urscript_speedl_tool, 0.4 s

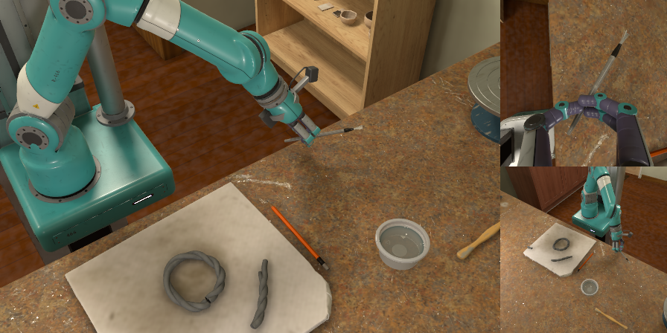R 79 746 775, 50 87 5, 51 -25 -83, 0, tips 0 -7 108, 10 1 107, -10 5 109. Camera 791, -3 73 69, 100 4 0

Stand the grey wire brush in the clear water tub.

speedl(in_tool([0.003, 0.017, -0.011, -0.05, 0.01, -0.10]), a=5)
rq_move(254)
set_thumb([0.000, 0.000, 0.000])
set_index([0.000, 0.000, 0.000])
set_middle([0.000, 0.000, 0.000])
